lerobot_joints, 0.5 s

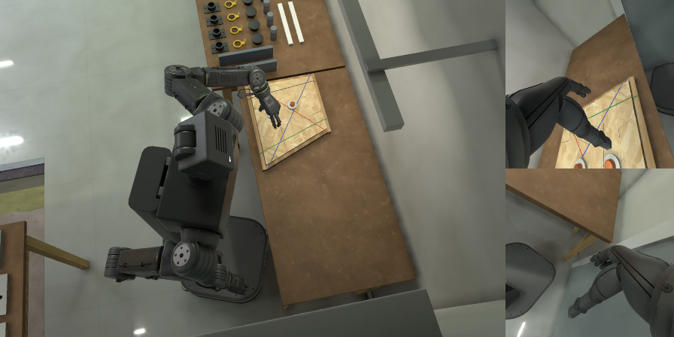R joints -60 4 -2 136 -1 -58 5, 129 -196 93, -32 0 -95, 95 0 -32, 81, tips 13 -10 103, 18 89 104, 3 90 105, -11 90 102, -24 88 86. L joints -65 34 47 112 97 -60 -77, 172 453 173, 0 0 -100, -76 64 0, 81, tips 13 10 103, 20 -88 105, 5 -89 106, -8 -34 55, -18 -33 50. Torso joints 928. Base. Camera 276 -358 1645, -8 37 -93, 99 16 -3
{"right_j1.pos": -59.9, "right_j2.pos": 3.9, "right_j3.pos": -2.0, "right_j4.pos": 135.9, "right_j5.pos": -1.5, "right_j6.pos": -57.8, "right_j7.pos": 5.1, "right_grip.pos": 100, "right_thumb_x.pos": 12.6, "right_thumb_y.pos": -10.4, "right_thumb_z.pos": 103.3, "right_index_x.pos": 17.7, "right_index_y.pos": 89.0, "right_index_z.pos": 104.3, "right_middle_x.pos": 3.3, "right_middle_y.pos": 89.7, "right_middle_z.pos": 105.3, "right_ring_x.pos": -10.5, "right_ring_y.pos": 90.0, "right_ring_z.pos": 102.2, "right_little_x.pos": -23.7, "right_little_y.pos": 87.9, "right_little_z.pos": 85.7, "left_j1.pos": -64.5, "left_j2.pos": 34.2, "left_j3.pos": 46.7, "left_j4.pos": 111.8, "left_j5.pos": 96.5, "left_j6.pos": -60.2, "left_j7.pos": -76.7, "left_grip.pos": 100, "left_thumb_x.pos": 13.1, "left_thumb_y.pos": 10.4, "left_thumb_z.pos": 103.0, "left_index_x.pos": 20.0, "left_index_y.pos": -87.6, "left_index_z.pos": 104.9, "left_middle_x.pos": 5.3, "left_middle_y.pos": -89.1, "left_middle_z.pos": 105.5, "left_ring_x.pos": -8.3, "left_ring_y.pos": -34.0, "left_ring_z.pos": 55.2, "left_little_x.pos": -17.9, "left_little_y.pos": -32.7, "left_little_z.pos": 49.9, "t1.pos": 928.3, "forward.pos": 0.0, "left.pos": 0.0, "turn_left.pos": 0.0}

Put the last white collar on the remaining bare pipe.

{"done": true}
